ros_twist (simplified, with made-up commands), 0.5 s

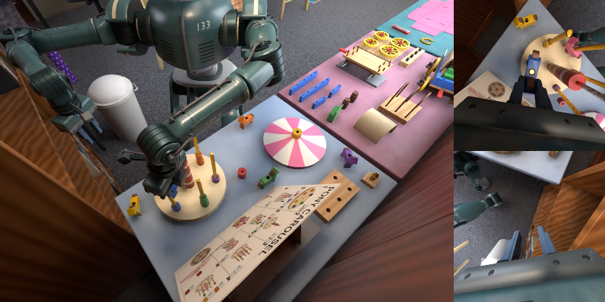R 397 -281 181, -1 1 -100, 96 -26 -1, 35. L 570 16 203, -4 -15 -99, -96 28 0, 22. Base. Camera 813 203 750, -55 -7 -83, -8 100 -3

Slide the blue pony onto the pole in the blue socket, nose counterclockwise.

right_twist: {linear: {x: 0.000, y: 0.000, z: 0.000}, angular: {x: 0.00, y: 0.00, z: 0.00}}
right_gripper: {position: 0.035}
left_twist: {linear: {x: 0.001, y: 0.000, z: -0.152}, angular: {x: 0.00, y: 0.00, z: 0.00}}
left_gripper: {position: 0.000}
cmd_vel: {linear: {x: 0.000, y: 0.000}, angular: {z: 0.000}}
